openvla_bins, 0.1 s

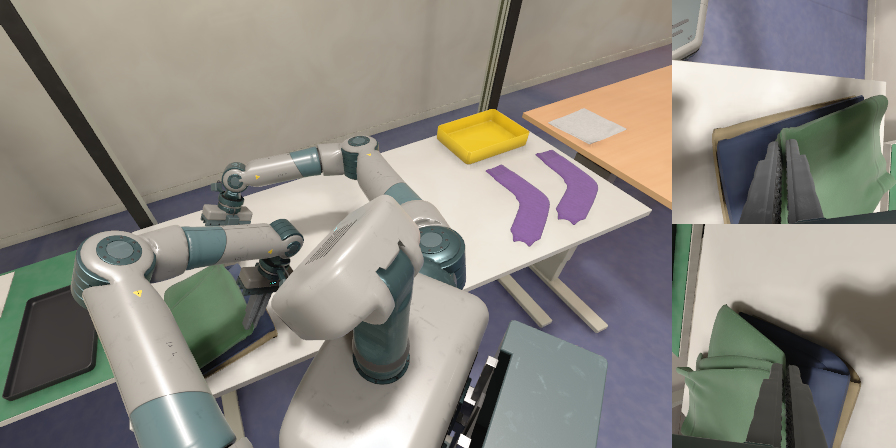R -348 104 1076, -31 89 34, 76 1 65, 5. L -214 246 917, -38 83 41, -75 -2 -66, 6. Base. Camera 886, -9 -70 -71

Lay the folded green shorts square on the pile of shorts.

129 128 129 128 128 128 0 129 128 129 128 128 128 8 128 128 128
